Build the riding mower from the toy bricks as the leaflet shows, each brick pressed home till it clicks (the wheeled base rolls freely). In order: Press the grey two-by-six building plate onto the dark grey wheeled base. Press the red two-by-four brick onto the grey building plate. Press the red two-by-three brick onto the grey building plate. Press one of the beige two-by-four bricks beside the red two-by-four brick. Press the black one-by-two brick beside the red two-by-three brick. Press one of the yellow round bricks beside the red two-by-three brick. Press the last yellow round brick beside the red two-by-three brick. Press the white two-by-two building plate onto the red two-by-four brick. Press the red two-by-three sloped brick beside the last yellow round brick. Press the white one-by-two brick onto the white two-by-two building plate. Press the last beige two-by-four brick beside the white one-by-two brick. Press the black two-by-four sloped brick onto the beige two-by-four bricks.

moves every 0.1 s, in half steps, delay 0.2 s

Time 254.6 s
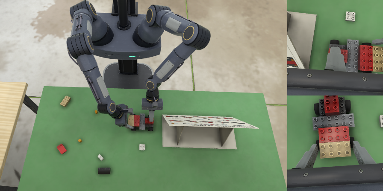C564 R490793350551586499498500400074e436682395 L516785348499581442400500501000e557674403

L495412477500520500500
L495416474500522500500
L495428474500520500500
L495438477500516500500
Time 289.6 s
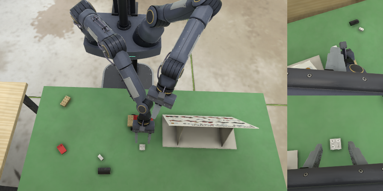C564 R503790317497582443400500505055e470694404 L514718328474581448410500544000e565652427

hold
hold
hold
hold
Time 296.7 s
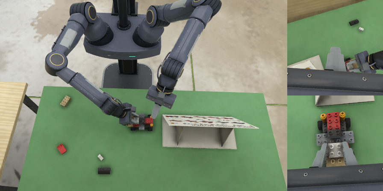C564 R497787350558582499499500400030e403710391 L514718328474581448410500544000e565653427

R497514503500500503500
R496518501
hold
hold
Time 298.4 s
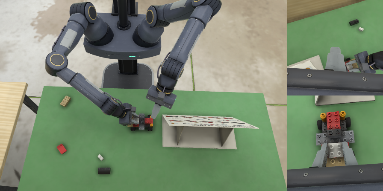C564 R497788350558582499499500400030e403711391 L514718328474581448410500544000e565653427

hold
hold
R500498503
hold
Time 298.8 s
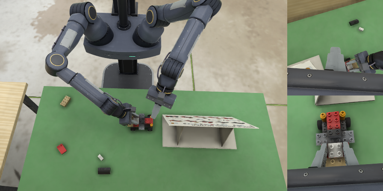C564 R497788350558582499499500400040e402711391 L514718328474581448410500544000e565653427

hold
hold
R493470501
R483442499500504500503
R453434497500512500500
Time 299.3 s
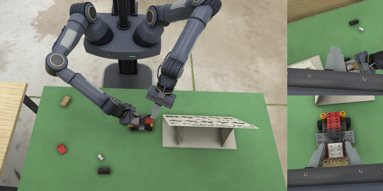C564 R497788350558582499499500400042e403711391 L514718328474581448410500544000e565653427

R422444495500520500505
R398466493500524500500
R389486491500526500500
R386502488500526500500
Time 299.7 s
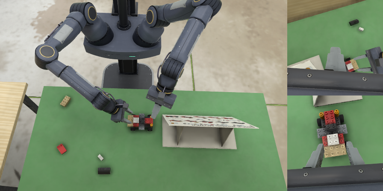C564 R485776349557582493488500401047e394701394 L514718328474581448410500544000e565653427

R387508487500524500504e433488542
R389512482500524500500e443494539
R389514474500526500500e447502537
R391516467500526500500e455510533
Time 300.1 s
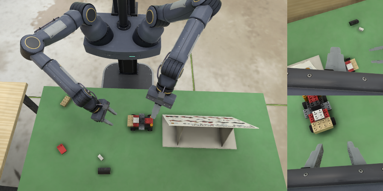C564 R465776346555582484473500404051e379697403 L513718328474581448410500544000e565653427

R394518461500526500504e460514531
R396520457500526500500e469520523
R396520452500526500500
R400522448500526500500
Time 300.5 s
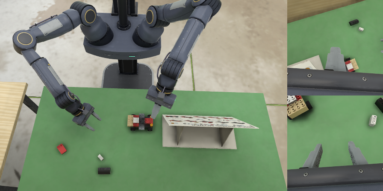C564 R442779340552582474456500410055e369698411 L513718328474581448410500544000e565653427

R402522446500526500500
R402524443499526501500
R405522443499524501500
R405522443500524500500
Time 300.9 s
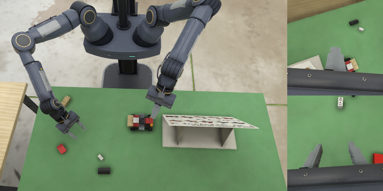C564 R419785327545582464438500422055e364704414 L513718328474581448410500544000e565653427

R409520448500524500500
R423518457499522501500
R442514466499516501500
R470506482
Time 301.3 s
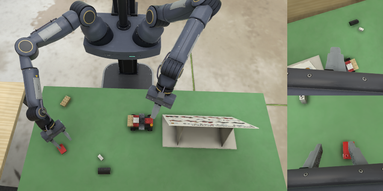C564 R399790315539582457425501434055e364712413 L513718328474581448410500544000e565653427

R489500494500504500500
hold
hold
hold
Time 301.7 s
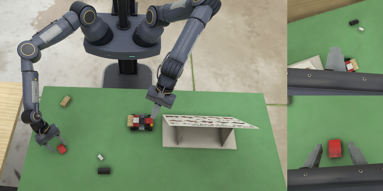C564 R393791312536582455422501438055e366716412 L513718328474581448410500544000e565653427

hold
R501498501
R504498502
hold
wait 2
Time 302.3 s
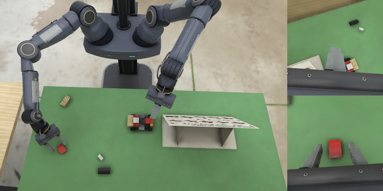C564 R393791312536582455421500438055e366716411 L513718328474581448410500544000e565653427

R506512497
R510528493
R509534495
R504530499500498503500
R503524500
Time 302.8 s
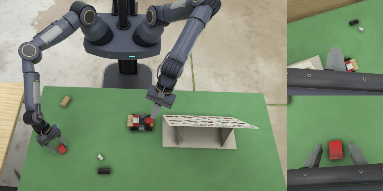C564 R394794311536582455421501438055e367718410 L513718328474581448410500544000e565653427

R503518503500500500500
R500510503
hold
R501498501
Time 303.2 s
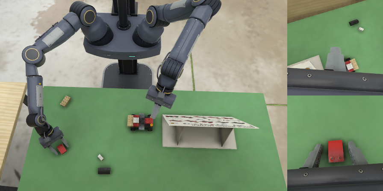C564 R395800310536582455422500437055e369722409 L513718328474581448410500544000e565653427

R501496501499500501460
R501496501499500501460
R500498503500500500460
R500498503500500500460
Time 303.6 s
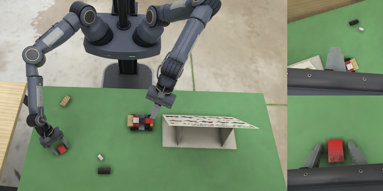C564 R395800310536582455422500438055e369722409 L513718328474581448410500544000e565653427

R501498501500500500461
hold
hold
hold
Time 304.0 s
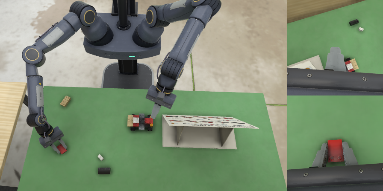C564 R395800310536582455422500438030e369722409 L513718328474581448410500544000e565653427

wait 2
R513474505500498500500e500474497
R529450511500496500500
R560442521500488500500
R586454529500482500500
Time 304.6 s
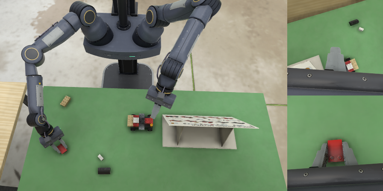C564 R397797311536582455422500437030e369721409 L513718328474581448410500544000e565653427

R605466534500478500500
R612474536500476500500
R612482536500476500500
R609486536501476499500
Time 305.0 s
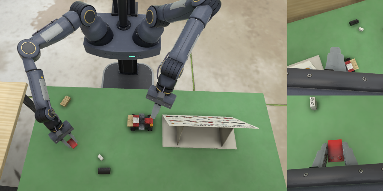C564 R415789317541582460431499428030e368710409 L513718328474581448410500544000e565653427

R607488537501476499500
R607488537499476499500
R607486537500476500500e539488472
R609486536500478500500e544484474
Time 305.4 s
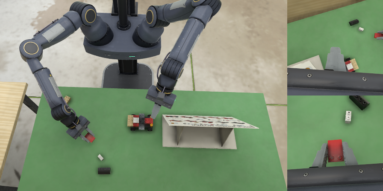C564 R438786324548582468445500417030e373707405 L513718328474581448410500544000e565653427

R609488536500478500500e548488472
R607490537500476500500
R609486539500476500500
R609486539500476500500
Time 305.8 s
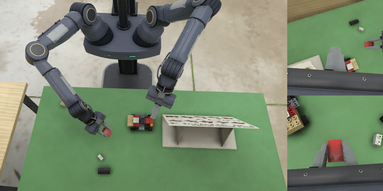C564 R460784331552582476459500409030e382704400 L513718328474581448410500544000e565653427

R609486539499476499500
R607488537500476497500
R607488537501478499500
R606490536500478500500
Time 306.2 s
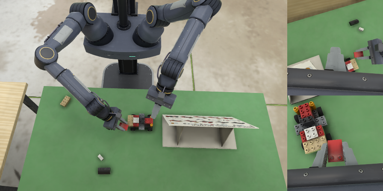C564 R483782339556582486476500403030e393703395 L514718328474581448410500544000e565652427

R607494537499476501500e580508481
R602500537500478500500e580516484
R578510529500484500500e566522489
R557520521499490499500e548524494
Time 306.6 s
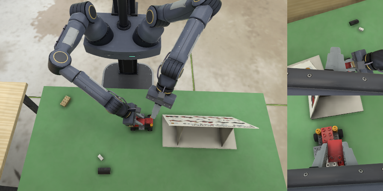C564 R505780346557582495492500400030e408706390 L514718328474581448410500544000e565652427

R529514511499496499500
hold
hold
hold
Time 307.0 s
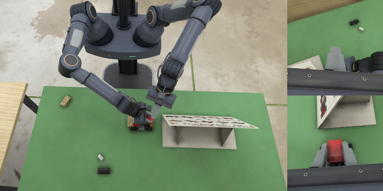C564 R516783350557582499498500400030e418709389 L514718328474581448410500544000e565653427

hold
hold
hold
R496498501
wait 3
